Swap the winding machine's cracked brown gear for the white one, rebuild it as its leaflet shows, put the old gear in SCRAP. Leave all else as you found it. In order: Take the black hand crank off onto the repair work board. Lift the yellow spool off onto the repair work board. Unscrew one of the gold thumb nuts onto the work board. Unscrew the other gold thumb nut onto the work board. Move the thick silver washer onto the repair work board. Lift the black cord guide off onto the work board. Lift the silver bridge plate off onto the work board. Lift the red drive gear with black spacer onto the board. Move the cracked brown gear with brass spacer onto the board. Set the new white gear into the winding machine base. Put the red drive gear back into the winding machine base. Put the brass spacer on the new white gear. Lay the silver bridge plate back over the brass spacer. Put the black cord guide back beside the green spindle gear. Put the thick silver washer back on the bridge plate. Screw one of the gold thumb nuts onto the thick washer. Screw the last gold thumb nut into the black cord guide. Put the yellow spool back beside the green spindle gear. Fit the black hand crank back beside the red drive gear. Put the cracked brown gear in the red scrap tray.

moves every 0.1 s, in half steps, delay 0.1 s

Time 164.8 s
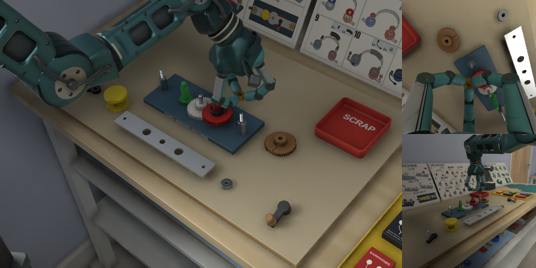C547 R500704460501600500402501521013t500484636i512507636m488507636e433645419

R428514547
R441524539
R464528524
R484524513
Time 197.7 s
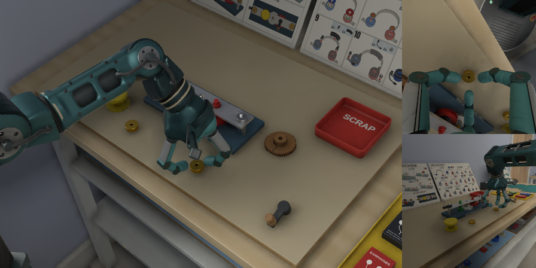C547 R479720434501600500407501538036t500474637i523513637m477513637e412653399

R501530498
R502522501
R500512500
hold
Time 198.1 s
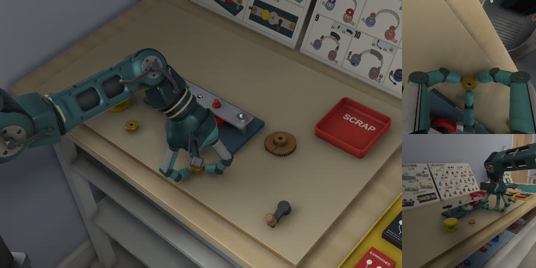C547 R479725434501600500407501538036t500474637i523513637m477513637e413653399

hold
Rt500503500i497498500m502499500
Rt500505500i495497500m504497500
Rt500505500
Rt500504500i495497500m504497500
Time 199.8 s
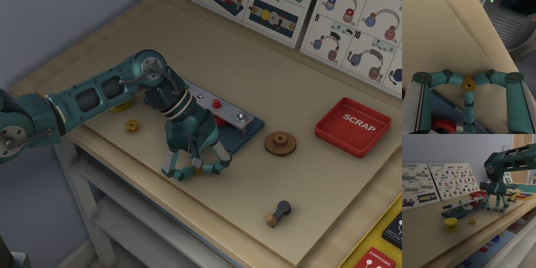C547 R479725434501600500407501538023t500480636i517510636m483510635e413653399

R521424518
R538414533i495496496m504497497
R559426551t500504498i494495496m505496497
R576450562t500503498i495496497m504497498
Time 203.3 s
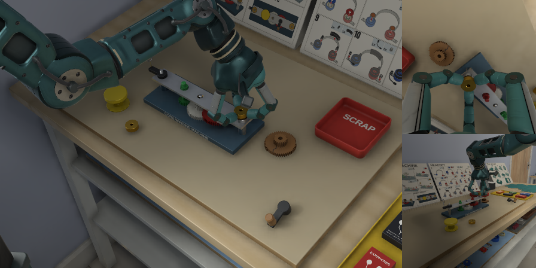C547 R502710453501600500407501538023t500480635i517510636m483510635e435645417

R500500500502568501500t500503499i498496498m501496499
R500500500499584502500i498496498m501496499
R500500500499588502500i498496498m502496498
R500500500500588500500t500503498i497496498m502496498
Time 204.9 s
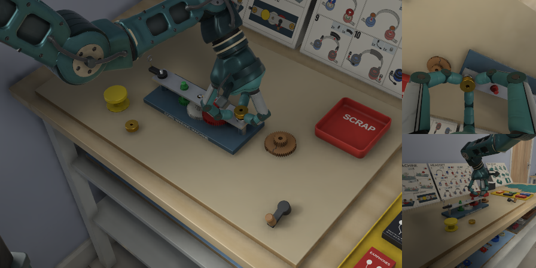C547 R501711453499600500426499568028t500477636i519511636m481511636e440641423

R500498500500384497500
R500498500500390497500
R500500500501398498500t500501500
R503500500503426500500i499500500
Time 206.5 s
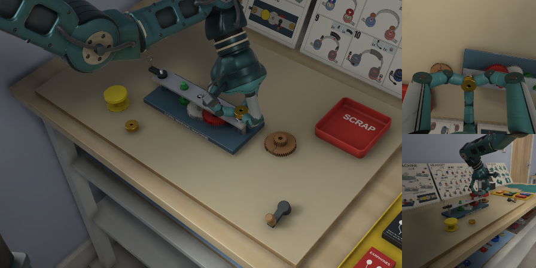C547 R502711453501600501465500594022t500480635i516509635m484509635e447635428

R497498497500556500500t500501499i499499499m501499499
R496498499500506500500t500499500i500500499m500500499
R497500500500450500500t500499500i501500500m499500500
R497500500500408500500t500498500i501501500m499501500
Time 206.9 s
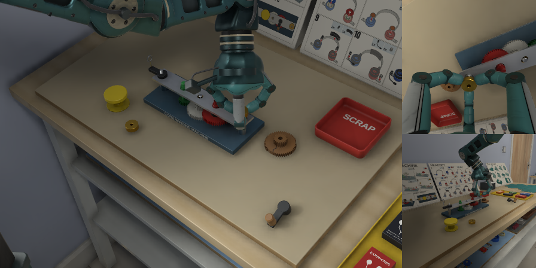C547 R502711453501600500506500600024t500479636i517510635m483510635e455627433

R498500499500390500500
R498500499500384500500
R500500500498384499500
R500500500498384499500t500500499
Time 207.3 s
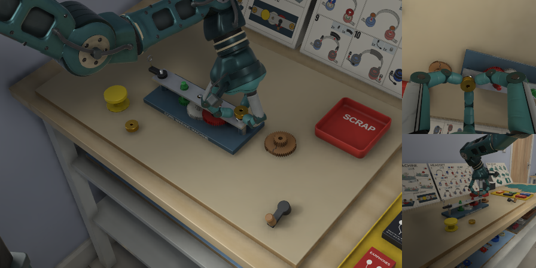C547 R502711453499600500439499579027t500477636i518511635m481511635e442639425

R500500500501384498500
R501500498501386498500
R500500500501392498500
R500498500501400498500t500500501i500500501m500500501
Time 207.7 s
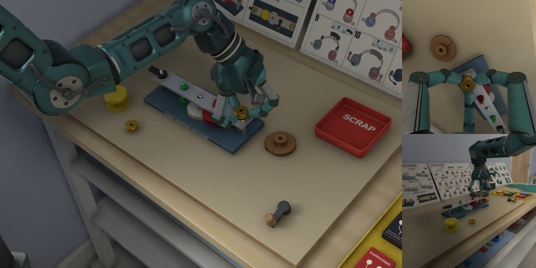C547 R502711453499600499400499508028t500477635i518511635m481511635e433647414

R501498498501434498500t500501501i499500500m501500500
Rt500505499i494496497m506496497
R500502500501526498500t500510494i487493491m513493491
R500502500500570500500t500508496i489494493m510494494
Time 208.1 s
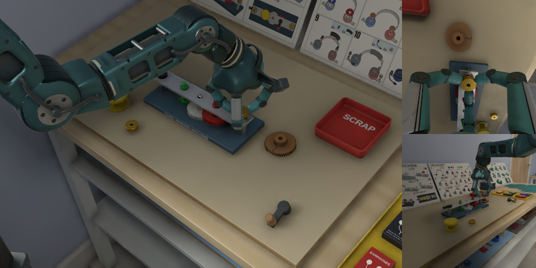C547 R502710453500600500408500460025t500478636i518510636m483510635e430648410

R499500502500598500500t500507496i491495494m507496495
R502498501500610500500t500508496i490494494m508495495
R502498501500614500500t500509495i490494493m509495494
R500498500500614500500i489493493m510494494
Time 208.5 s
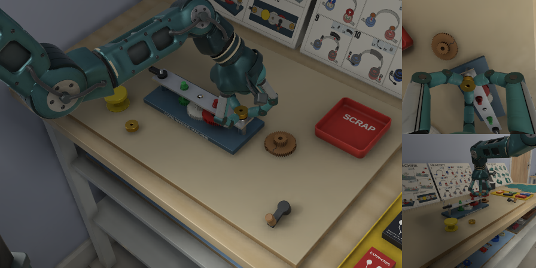C547 R502711453500600500402500521021t500479635i516509634m485509634e433646415

R500498500498614499500i490494493
R500498500498614499500t500507496i491495495m508495495
R501498498500614500500t500506496i492495495m507496495
R501498498502612501500t500506497i493496496m506496496
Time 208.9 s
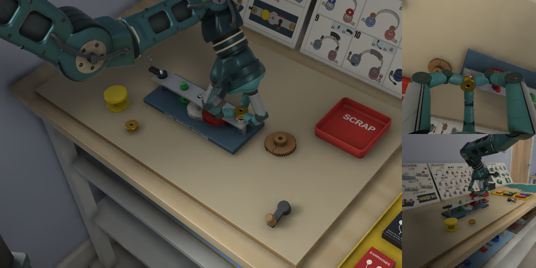C547 R502711453501600500449500586021t500479635i516509634m485509634e444638426

R500498497500590500500t500505497i494496496m506497496
R500498497499548502500
Rt500504498i494497497m505497497
hold
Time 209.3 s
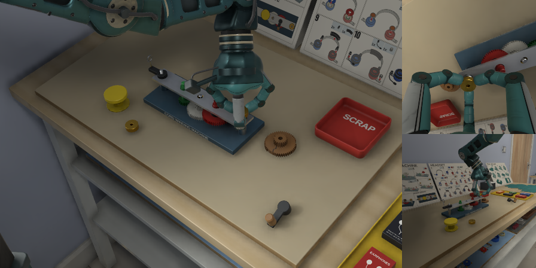C547 R502711453500600500508500600022t500480635i516509635m484509634e456625433

hold
Rt500502499i497498498m503498498
R498500499501490498500t500500499i499500500m501500500
R498500499501454498500t500499500i501500500m500500499
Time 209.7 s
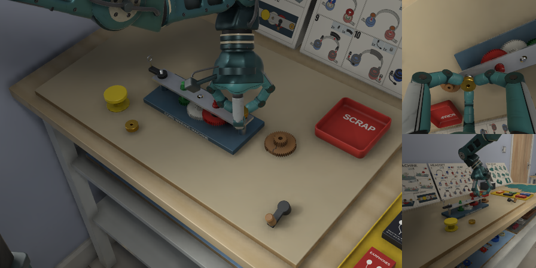C547 R502711453500600500509500600022t500479635i516510635m484509635e457624434

R498502499500414500500t500498500i501501500m499501500
R498502499500392500500i501501499
R497500500500386500500
R497500500500386500500
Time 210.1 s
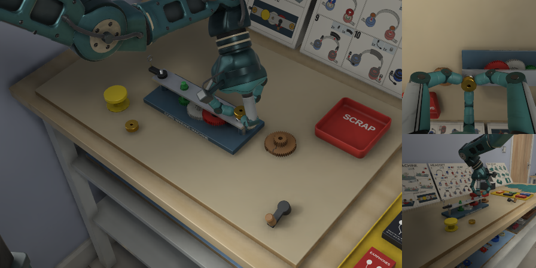C547 R502711453500600500460500591026t500477636i518510636m482510635e447635428

R500500500501384498500m500500499
R501500498501384498500
R500500500501386498500
R500500500501390498500
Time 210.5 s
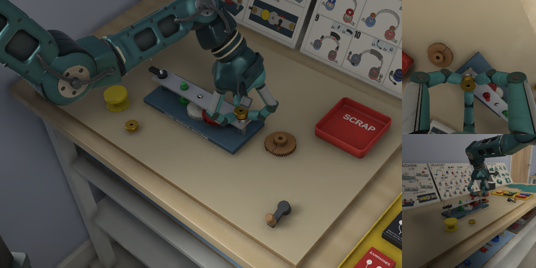C547 R502711453499600499405499532027t500477636i518511635m482511635e435645417

R500500500501396498500t500501501i501501502m498501502
R502500501503426497500i501501501
R502500501503466497500t500505498i496498498m504498499
R500500500503516500500t500510495i488493493m512493493
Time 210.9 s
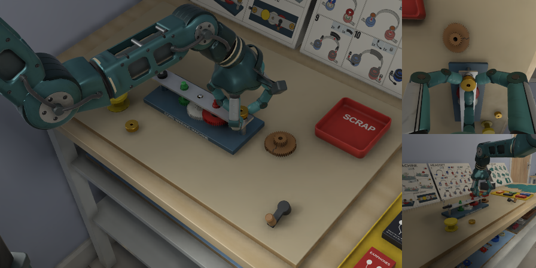C547 R502711453500600499407500464028t500477636i519511636m481511636e431648410

R500500500502562501500t500514492i483490488m517490488
R500500500500592500500
R498498499498608499500t500510494i487493492m512493492
R498498499500614500500t500508495i489494493m510494494
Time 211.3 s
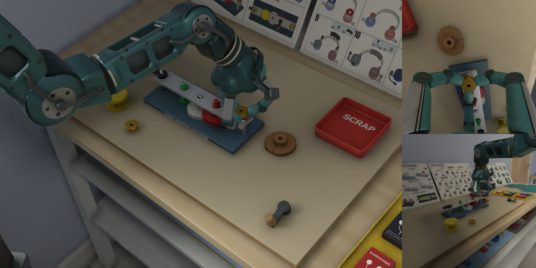C547 R502711453500600500400500497021t500481635i516509634m485509634e432647413

R498498499500614500500t500507496i491495495m508495495
R498498499500614500500t500505496i493496496m506496496
R498498499500614500500t500504497i495497497m504497497
R498498499500614500500t500503498i496497498m503498498
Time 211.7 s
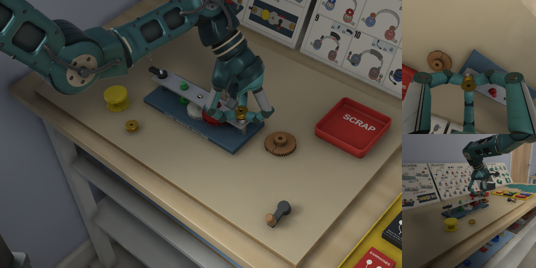C547 R502711453500600501430500571021t500480636i516509635m484509635e440641423

R498498499499610502500i497498498
R498498499499596502500t500502499i498498499m502498499
R497498497499558502500t500501500i499499500m501499500
R497498497500510500500t500499500i500500499m499500500
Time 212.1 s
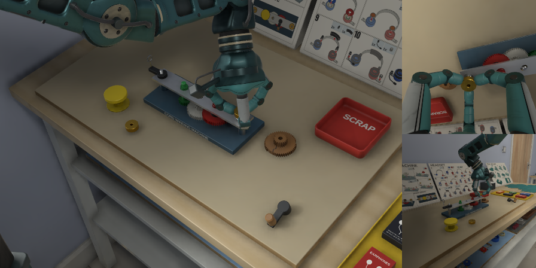C547 R502711453500600500499500600023t500479636i517510635m483510635e454627432

R497500500500456500500i501500500
R497502500500416500500t500498499i501501499m499501499
R498500499500394500500
R498500499500388500500
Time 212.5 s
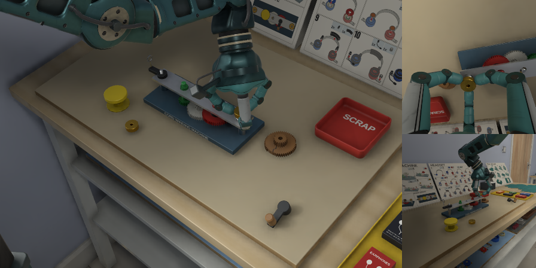C547 R502711453500600500478500598026t500478636i518510635m482510635e450632430

R500500500500386500500
R500500500501384498500
R500500500501384498500
R500500500501386498500t500500501i501501501m499501501
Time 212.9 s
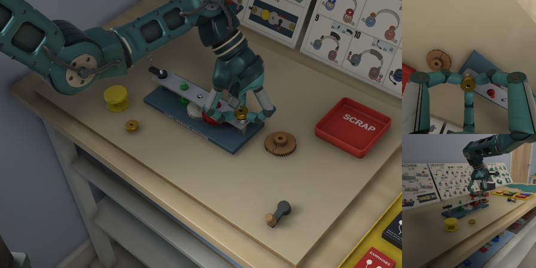C547 R502711453499600500414499551027t500477635i518511635m481511635e437643420

R500500500501392498500
R501500498501398498500t500501501i501501502
R503500500503426497500t500501500i500500501
R503498500503464497500t500505498i495497498m505497498
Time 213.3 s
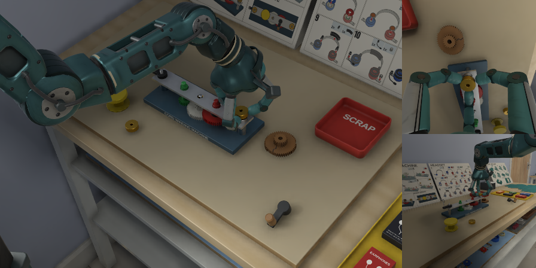C547 R501711453499600499403499475029t500477636i519511636m480511636e431648411

R498500499500516500500t500510495i488493492m512493493
R498500499500564500500t500512493i485491489m515491490
R499500502500594500500t500511493
R499498502500608500500t500512493i486492490m513492491
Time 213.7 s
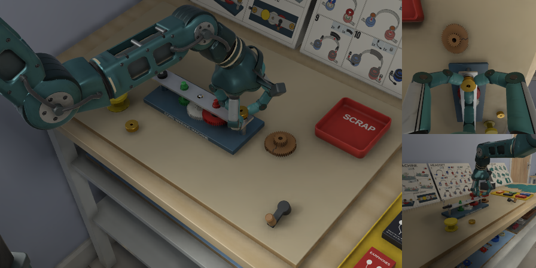C547 R502711453500600500402500479021t500480635i516509635m484509634e431648411

R499498502500614500500t500511494i488493492m511493493
R500498500498616499500t500509495i489494494m510494494
R500498500498616499500t500508496i491495495m508495495
R500498500498614499500t500507497i493496496m507496496
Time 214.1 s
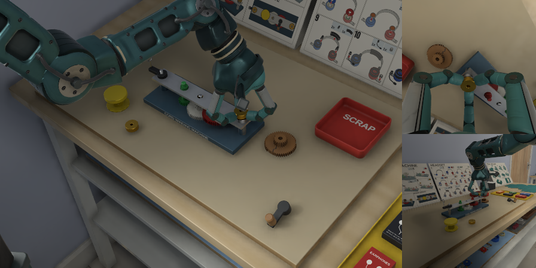C547 R502711453500600501417499555021t500480635i516509635m484509634e437643420

R500498500499612502500t500505497i494496497m505497497
R500498500499610502500t500504498i496497498m504497498
R500498500500596500500t500503498i497498498m503498498
R498500499500556500500t500501499i499499499m501499499
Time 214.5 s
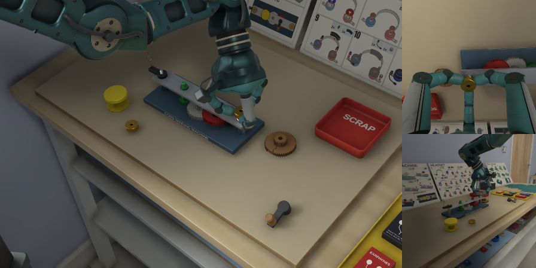C547 R502711453500600500483500599022t500480636i516509636m484509635e451631431

R498500499500510500500t500499500i500500499m500500499
R498500499500456500500i501500500m499500500
R498500499500416500500t500498500i501501500m499501500
R498500499500396500500m499501500
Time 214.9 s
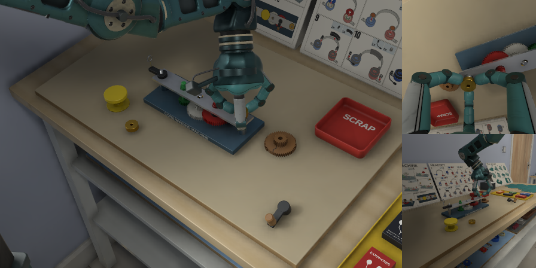C547 R502711453500600500495500600025t500478636i518510636m483510635e453629432

R499500502500388500500
R500500500498384499500
R500500500498384499500i501501500
R498500499501384498500
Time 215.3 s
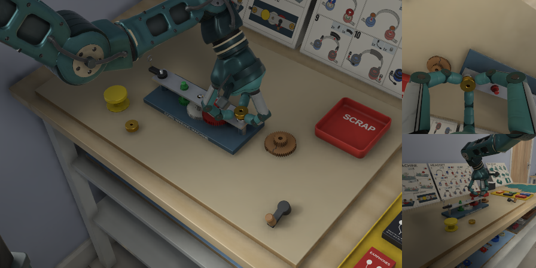C547 R502711453499600500426499568027t500477636i518511636m481511635e440641423

R500500500501386498500
R501498498501390498500
R501498498501396498500t500501500i500500501m499501501
R501500498501426498500i499500500m499500501
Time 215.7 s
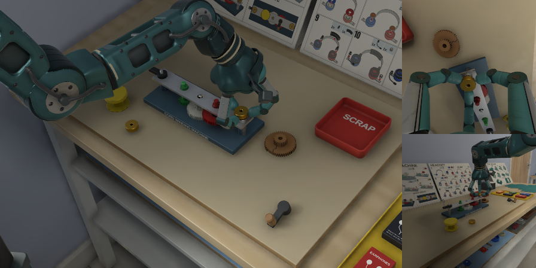C547 R502711453499600500400499492028t500477636i519511636m481511635e432647413

R501500498501466498500t500505498i495497497m505497498
R500500500501516498500t500510495i488493492m511493493
R500500500500564500500t500514492i483490488m517490488
R500500500500594500500m515492489
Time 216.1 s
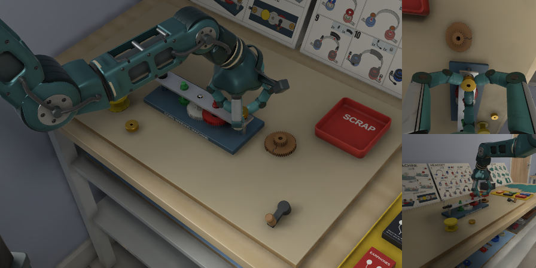C547 R502711453500600500406500465022t500480636i516509634m484509634e430648410

R500498500500606500500t500511493i488493491m513493491
R500498500500612500500t500509494i489494493m511494493
R500498500500616500500t500508495i491495495m509495494
R500498500498616499500t500507496i493496496m508495496
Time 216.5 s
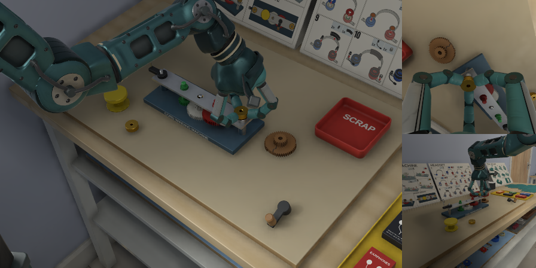C547 R502711453500600501407499537021t500480635i516509634m484509634e435645417

R498498499500614500500t500506496i494496496m506496496
R498498499500612500500t500505497i495497497m505497497
R498498499500610500500i496497498m505497497
R498498499499596502500t500504498i496498498m504497497
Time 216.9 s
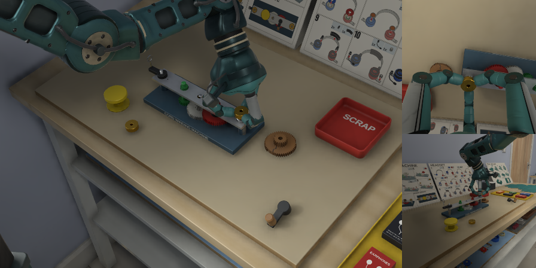C547 R502711453501600501464500593022t500480635i516509634m484509635e447635428

R497498497499558502500
Ri497498498
hold
hold
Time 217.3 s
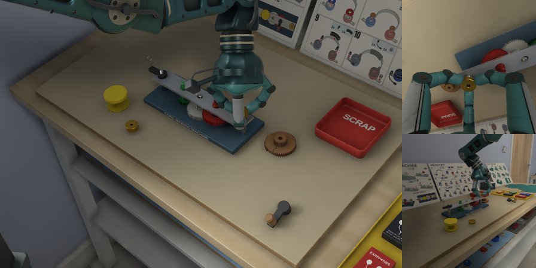C547 R502711453500600500509500600022t500480636i516509635m483510635e456625434

Rt500503498i497498498m503498498
R498500499502492501500t500501500i499499500m501499500
R497500500502454501500t500499500i501500500m499500500
R497500500500414500500t500498500i501501500
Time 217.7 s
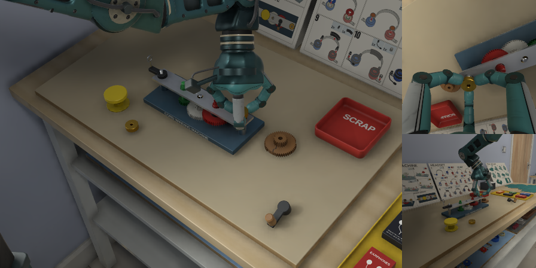C547 R502711453500600500507500600023t500480636i517510635m483510635e456625433

R496502499501392498500i502501500m498501500
R498500499501386498500t500499500
R500500500500384497500
R502500501500386497500t500499499
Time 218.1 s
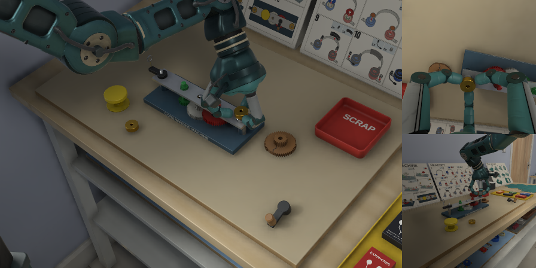C547 R501711453499600501442499581028t500477636i519511636m481511636e443639425

R500502500500386500500
R500500497500386500500
R498500499501390498500t500501500
R500500500501396498500t500501501i500500501m499500501
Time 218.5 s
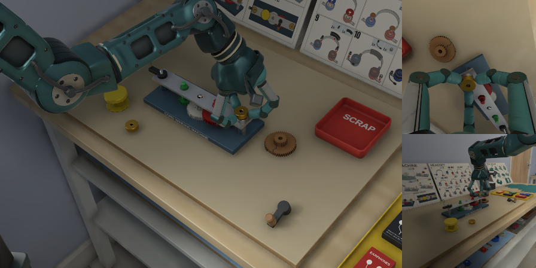C547 R502711453499600499401499512029t500476635i519511636m481511635e433646415

R503500500501426498500
R503500500501466498500t500504498i495497497m505497497
R500500500501518498500t500510495i487493492m513493492
R498500499502564501500t500512493i484491489m515491490
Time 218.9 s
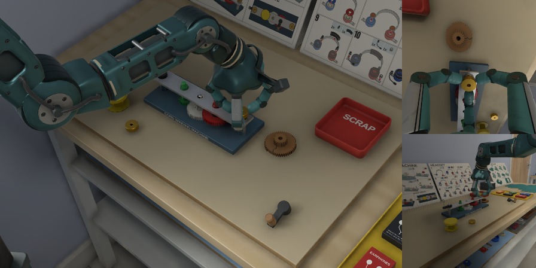C547 R502711453500600499408500460027t500478636i519511636m481511636e431648410

R499498502502594501500t500509495i488493492m510494494
R499498502500608500500t500509495i488493492m511494493
R499498502498614499500
R500498500498616499500i489493492
